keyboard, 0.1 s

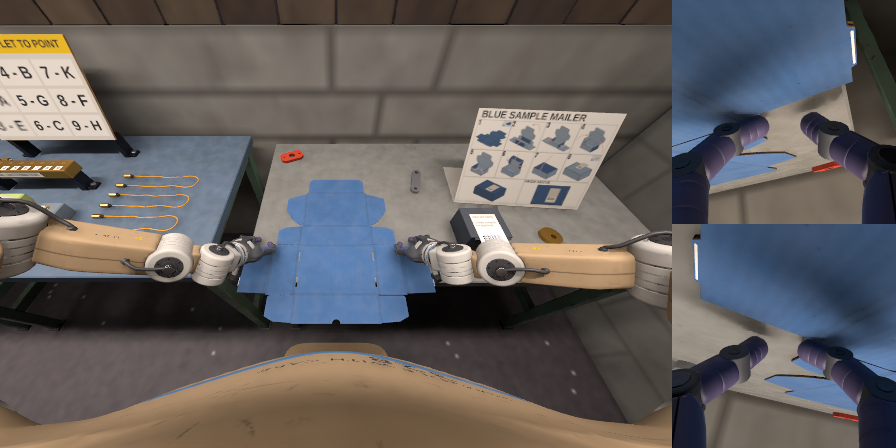R 215 595 355, -12 74 66, -92 16 -35, 20, tips 0 -19 146, 0 17 146. L -223 595 355, 12 74 66, -93 -15 34, 21, tips 0 20 146, 0 -18 146. Base. Head 0 54. Camera 1412, 0 81 58, 100 0 0

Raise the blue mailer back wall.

R> a10 r11 s13 k1 q3 z61 thumb 0 -9 0 index 0 14 -3 L> d1 r8 w1 k2 l4 z37 index 0 -4 -1
